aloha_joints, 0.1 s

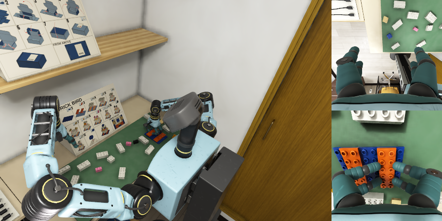R joints 98 66 -119 100 -91 68 -146, 457 -348 15, 0 0 -100, 100 -1 0, 20, tips 19 -18 109, 19 18 109, -19 18 109, -19 -18 109. L joints 149 53 -127 97 123 -100 125, 435 290 342, 0 0 -100, 0 -100 0, 112, tips 19 66 131, 19 -66 131, -19 -66 131, -19 66 131. Torso joints 658. Base. Camera -182 543 1027, 43 -68 -59, -78 -61 14
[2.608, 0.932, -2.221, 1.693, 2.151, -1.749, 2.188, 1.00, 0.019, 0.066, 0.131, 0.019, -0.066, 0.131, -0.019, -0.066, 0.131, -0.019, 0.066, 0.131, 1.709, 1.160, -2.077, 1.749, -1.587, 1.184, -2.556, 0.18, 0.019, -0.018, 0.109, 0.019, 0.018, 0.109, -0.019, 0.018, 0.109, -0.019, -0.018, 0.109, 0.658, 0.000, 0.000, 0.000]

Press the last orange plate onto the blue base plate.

[2.603, 0.925, -2.221, 1.685, 2.153, -1.747, 2.186, 1.00, 0.019, 0.066, 0.131, 0.019, -0.066, 0.131, -0.019, -0.066, 0.131, -0.019, 0.066, 0.131, 1.679, 1.141, -2.084, 1.726, -1.593, 1.153, -2.557, 0.04, 0.019, -0.015, 0.107, 0.019, 0.012, 0.106, -0.019, 0.012, 0.106, -0.019, -0.012, 0.106, 0.658, 0.000, 0.000, 0.000]
